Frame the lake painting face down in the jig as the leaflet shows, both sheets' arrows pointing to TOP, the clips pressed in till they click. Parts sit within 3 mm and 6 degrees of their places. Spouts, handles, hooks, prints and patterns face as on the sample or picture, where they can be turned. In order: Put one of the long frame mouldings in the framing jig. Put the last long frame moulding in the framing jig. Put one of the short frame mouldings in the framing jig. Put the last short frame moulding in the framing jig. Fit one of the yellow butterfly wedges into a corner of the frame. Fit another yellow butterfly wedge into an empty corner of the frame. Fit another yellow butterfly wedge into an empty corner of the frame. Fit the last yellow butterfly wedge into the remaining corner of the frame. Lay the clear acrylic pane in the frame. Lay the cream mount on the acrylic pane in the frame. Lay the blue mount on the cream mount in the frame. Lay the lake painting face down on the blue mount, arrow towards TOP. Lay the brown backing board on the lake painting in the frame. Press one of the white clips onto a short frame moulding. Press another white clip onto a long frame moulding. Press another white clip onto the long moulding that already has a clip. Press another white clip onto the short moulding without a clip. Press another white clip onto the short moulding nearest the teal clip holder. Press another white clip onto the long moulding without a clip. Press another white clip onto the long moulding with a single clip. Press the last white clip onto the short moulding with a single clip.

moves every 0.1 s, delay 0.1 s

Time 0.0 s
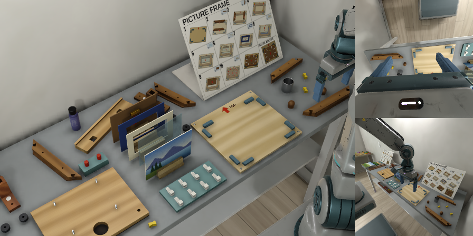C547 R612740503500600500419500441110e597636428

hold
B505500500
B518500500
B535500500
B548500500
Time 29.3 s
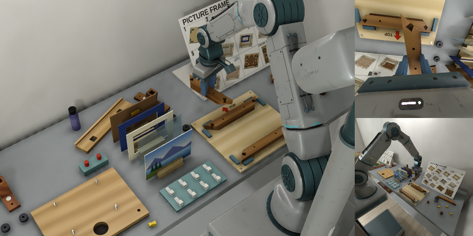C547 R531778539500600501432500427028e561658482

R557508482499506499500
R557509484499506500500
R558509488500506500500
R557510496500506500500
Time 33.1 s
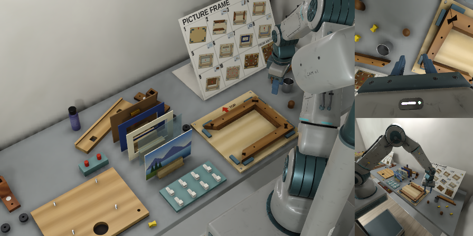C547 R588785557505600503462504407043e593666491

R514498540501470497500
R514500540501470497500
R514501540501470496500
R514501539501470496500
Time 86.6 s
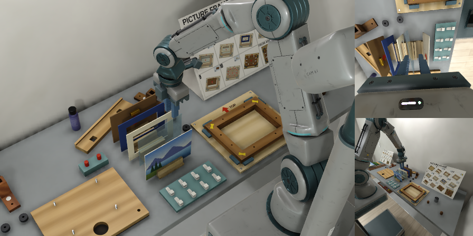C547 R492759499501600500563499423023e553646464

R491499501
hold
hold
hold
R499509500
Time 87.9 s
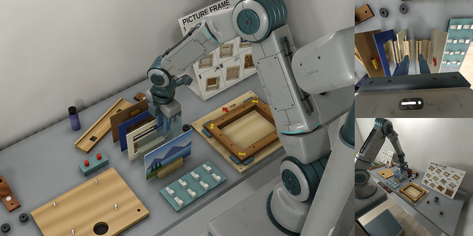C547 R489776499498600502566503425023e545654471

hold
R500500500500500500477
hold
hold
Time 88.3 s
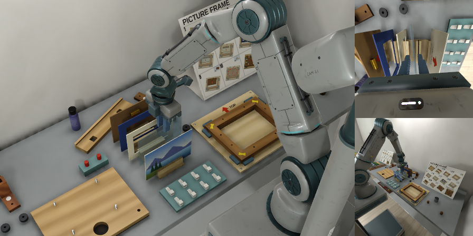C547 R489776499498600502566503425002e545654471

hold
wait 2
R500489500
R500478500
R500465500
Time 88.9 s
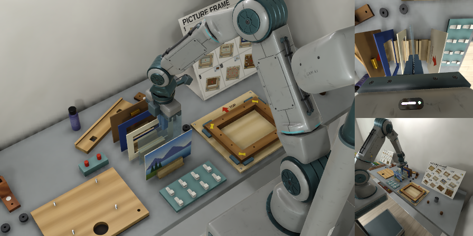C547 R489772499498600502566503425002e547652469

R500457500
R500449501
R501444500
R503442501500500499500
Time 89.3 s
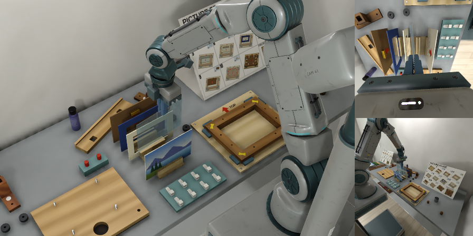C547 R489753499498600502566503425002e554645461

R508444503499499498500
R523455509496498495500
R540469516493497492500
R552481521491497490500
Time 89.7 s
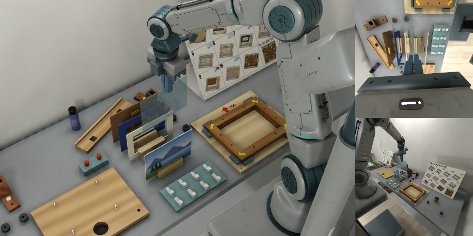C547 R497734502504600498568495427002e560640456

R556489523491496489500
R555500522491496489500
R554511522491496490500
R551522521491496491500
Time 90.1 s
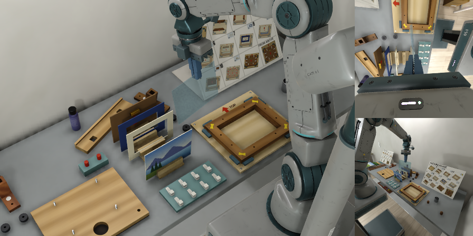C547 R519734511519597486569477432002e565642460

R547530519492496491500
R543537517492497491500
R539541516493497492500
R537544515494497494500
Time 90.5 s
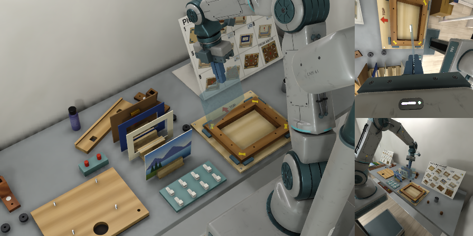C547 R537747518531592476569461439002e566648472

R535545514494497494500
R532544513494498494500
R530542513494498495500
R525534510496498496500
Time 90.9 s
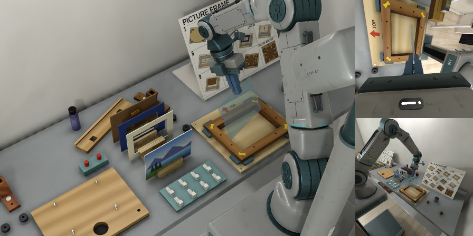C547 R550765524539587469567451445002e567658484

R519525507497499497500
R509513503
hold
R500499500
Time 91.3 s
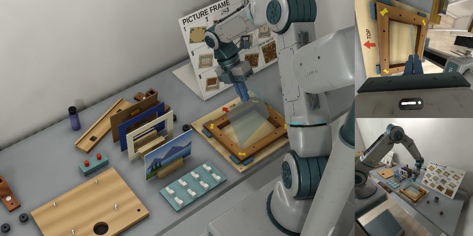C547 R555772525541585467566447447002e567663489

hold
hold
hold
R501507500
R502513500500501500500
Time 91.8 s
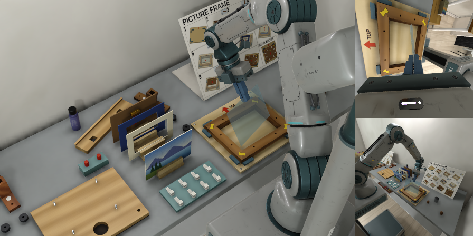C547 R555772525541585468567448447002e567663489

R504513499500503500500
R505507498500505500500
R506503498500506500500
R506502498500506500500
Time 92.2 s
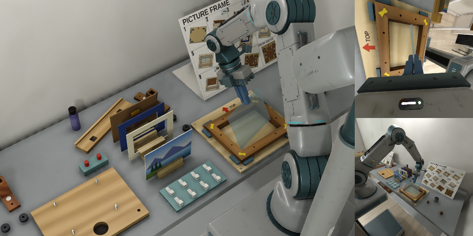C547 R557776525540585466564448444002e568665491

R506501498500506500500
R506501497500506500500
R506501497500506500500
R506501498500506500500
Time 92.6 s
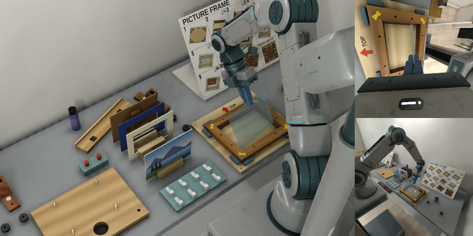C547 R559777524537585463559448438002e570665491

R506501498500506500500
R506501497499506500500
R506501497499506500500
R505501498500505500500
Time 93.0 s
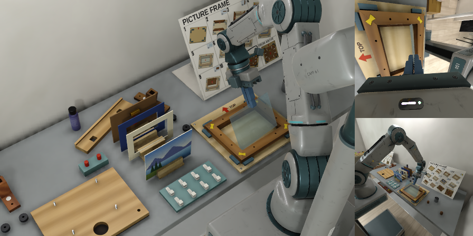C547 R562778523533585459554448434002e572665491

R503501499500503500500
R501500499
hold
hold
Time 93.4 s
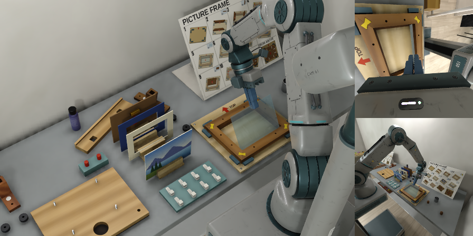C547 R563778523532585458551448432002e572665491

R500500500500500500528
hold
hold
hold
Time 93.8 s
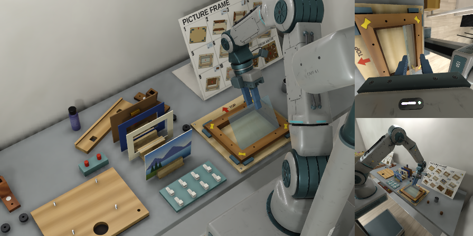C547 R563778523532585458551448432030e572665491

R498503502
R494510508
R491518512
R489524515
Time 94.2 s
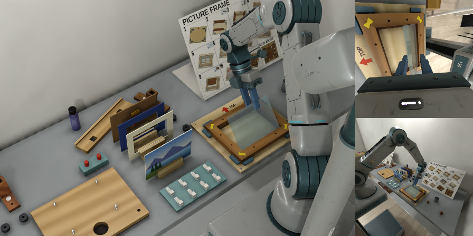C547 R561782525532585458551447432030e571669494

R491526513
R493525511
R494521508
R495516506
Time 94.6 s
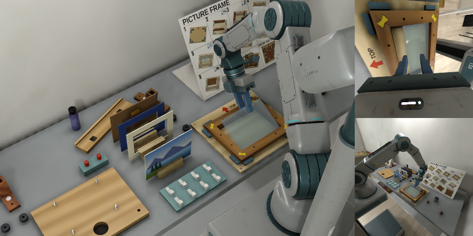C547 R558791530532585458551447432030e568678500

R496510505
R497504504
R497500504
R497499504
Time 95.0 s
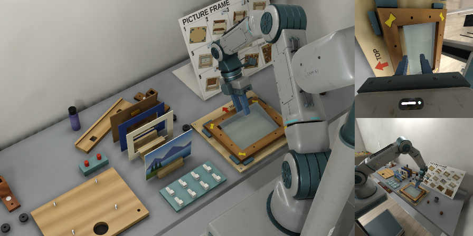C547 R556794532532585458551447432030e567681502

R497499504
R497499505
R496495505
R496487504
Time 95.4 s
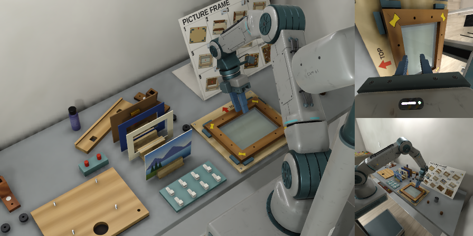C547 R555793534532585458551447432030e566682502

R497480503
R499476502
R500481501
R501490500
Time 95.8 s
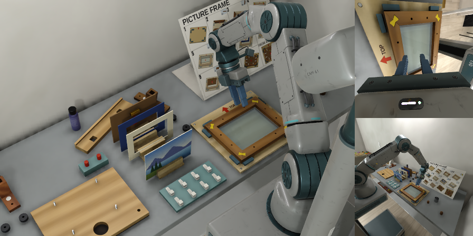C547 R554785534532585458551448432030e567677499

R500497499
hold
R500500500
R499499499500500500493
R491496496502500501500
